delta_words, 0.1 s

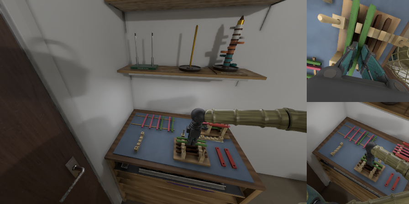R 263 603 472, 0 100 0, -21 0 -98, 13. Base. Camera 695, 0 51 86, 100 0 0

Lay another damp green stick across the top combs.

R right 1 up 1 open 10 B500500500
